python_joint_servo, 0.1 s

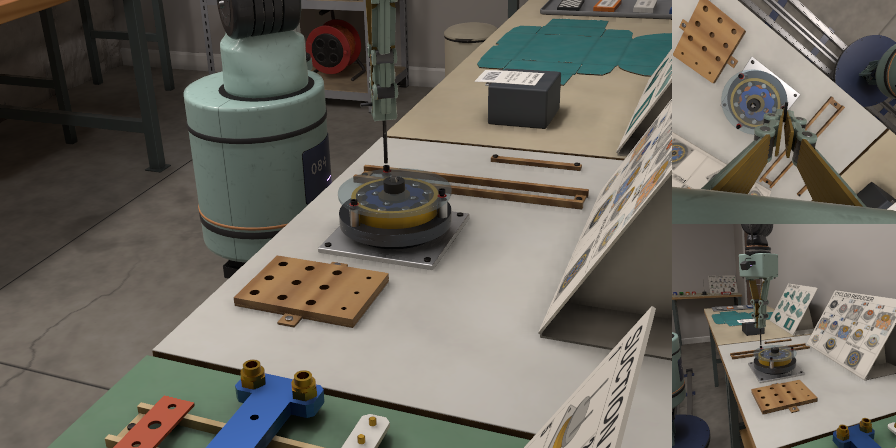R joints 44 18 118 0 44 106, 460 -421 996, 0 0 -100, -49 87 0, 4. Torso joints 11. Base. Camera 934 -1580 1413, -39 81 -43, 91 41 -6
arm.servo_j([0.773, 0.314, 2.064, -0.005, 0.763, 1.858])
arm.gripper.move(0.004)
torso.move(0.011)
base.move(0.000, 0.000, 0.000)

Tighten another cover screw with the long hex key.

arm.servo_j([0.773, 0.314, 2.065, -0.005, 0.761, 1.483])
arm.gripper.move(0.000)
